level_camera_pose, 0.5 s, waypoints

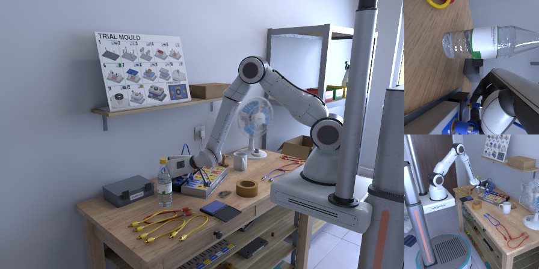R -145 592 1388, -20 65 73, -98 -7 -21, 0, tips 14 54 153, 26 81 157, 9 63 91, -14 61 80, -31 59 73. Base. Camera 641, 0 25 97, 100 0 0
R464648597480565573402493479000t500500500i500500500m500500500r500500500l500500500 B500500500

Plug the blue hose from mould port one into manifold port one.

R464647597480564574402493479013t514488502i499508500m499499514r500497514l501497512
